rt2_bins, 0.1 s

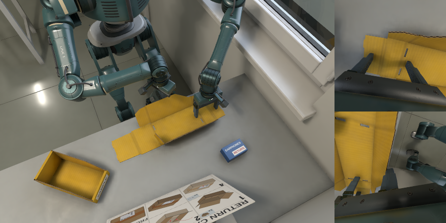R 397 -1 77, -4 10 -99, -94 -35 0, 0. L 527 139 16, 11 -1 -99, -9 -100 0, 90. Base. Camera 892 -261 907, -44 24 -87, 51 86 -1

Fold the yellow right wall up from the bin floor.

0 137 127 129 128 128 128 254 128 128 128 128 128 128 46 128 128 128
